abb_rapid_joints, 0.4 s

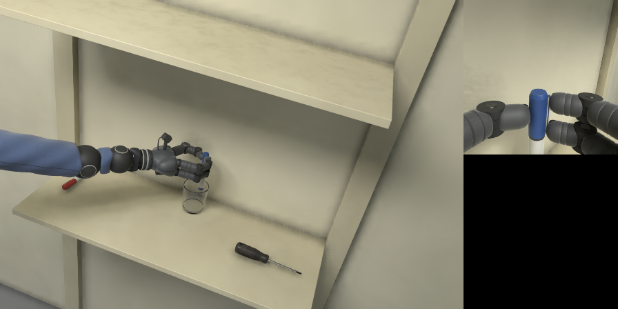R joints 94 -1 113 90 -18 7 -3, 674 -1006 191, -9 -99 -10, -100 9 -1, 15, tips 0 -21 158, 15 17 159, -15 16 160. Torso joints 681. Camera -308 -455 940, 71 -46 -53, -44 -88 17
MoveAbsJ [94.3,-1.2,113.0,89.9,-18.0,7.0,-3.0], vmax, fine, tool0;
g_MoveTo 15.0;
Set_thumb [0.0,-20.9,158.3];
Set_index [15.2,16.7,159.4];
Set_middle [-15.2,16.4,159.8];
Set_torso [681.4];

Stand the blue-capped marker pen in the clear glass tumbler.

MoveAbsJ [90.5,-0.6,114.4,88.2,-19.1,7.6,0.2], vmax, fine, tool0;
g_MoveTo 0.0;
Set_thumb [0.0,-15.5,155.9];
Set_index [15.2,12.6,157.5];
Set_middle [-15.2,12.5,158.0];
Set_torso [685.3];
